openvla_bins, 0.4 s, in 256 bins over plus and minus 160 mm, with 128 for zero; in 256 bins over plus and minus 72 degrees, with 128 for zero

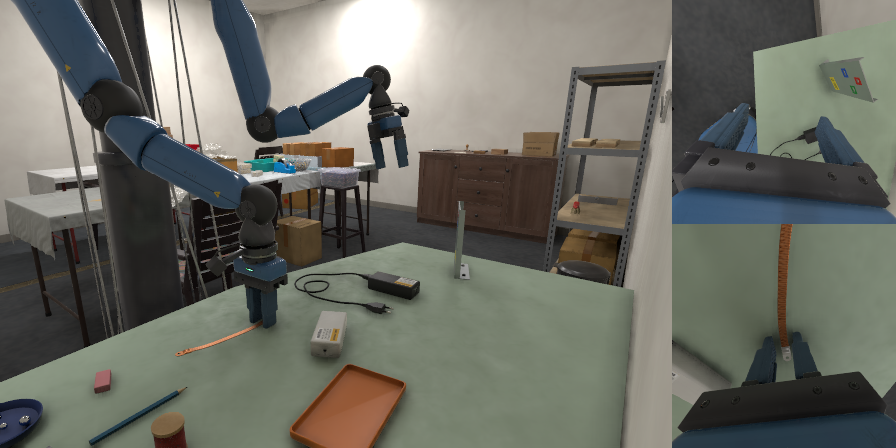R -142 182 757, 0 97 26, -82 -14 55, 26. L 153 -167 1076, 21 96 21, 47 9 -88, 94. Base. Camera 383, 0 -97 -26

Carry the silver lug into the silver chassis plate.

133 115 124 128 128 128 71 128 128 128 128 128 128 255 128 128 128
